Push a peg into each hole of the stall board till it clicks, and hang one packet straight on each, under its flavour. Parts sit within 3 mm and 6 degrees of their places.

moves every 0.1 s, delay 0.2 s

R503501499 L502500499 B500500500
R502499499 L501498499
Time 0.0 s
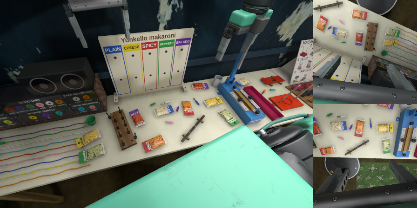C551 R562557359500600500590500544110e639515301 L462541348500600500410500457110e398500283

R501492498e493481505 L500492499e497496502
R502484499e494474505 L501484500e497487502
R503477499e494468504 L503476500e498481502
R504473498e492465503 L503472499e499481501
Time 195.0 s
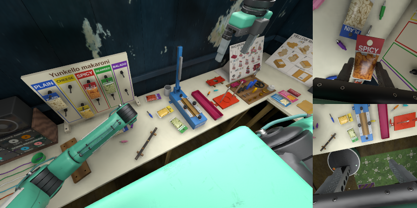C551 R563558358500600500590500544110e640517301 L452659364476583551436447556050e403626269

L490497498502514514500
L489498498502513515500
L489498498502513515500
L490498498501513515500
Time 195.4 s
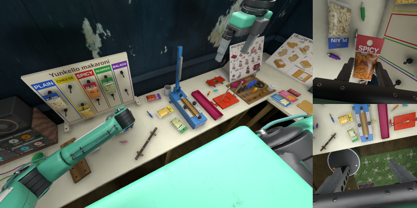C551 R563558358500600500590500544110e640517301 L447658363472576559461435565050e396622269

L490499497501512515500e482486500
L490499498501512516500
L490499498501512516500
L490499499500511516500
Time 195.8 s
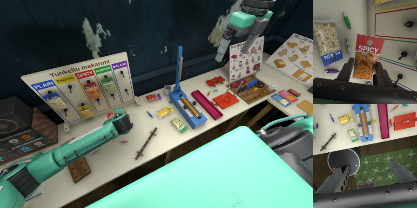C551 R563558358500600500590500544110e640517301 L442657362467566567492427568050e389617269

L490499499500510517500
L490499499500510517500
L490500499500510517500
L490500499500510518500
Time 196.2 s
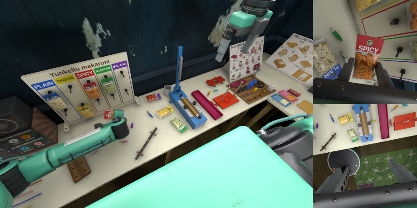C551 R563558358500600500590500544110e640517301 L438656362464559572517428567050e384612269

L490500499500509518500
L490500500500509518500
L490501501500508518500
L490501501500508518500
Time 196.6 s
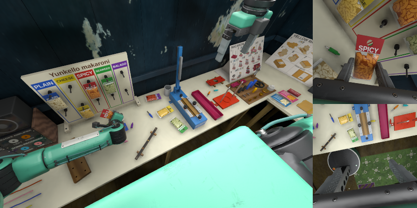C551 R563558358500600500590500544110e640517301 L432656362460548578547438562050e381608270

L490500501499507518500e493487503
L490501501499507519500e495487505
L490501502499506519500
L490502502499506519500
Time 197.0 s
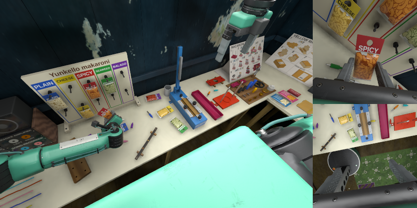C551 R563558358500600500590500544110e640517301 L427656362458538583569454556050e379604271

L490501503499505519500
L490502503498505519500
L490501504498504519500
L490501505499503517500
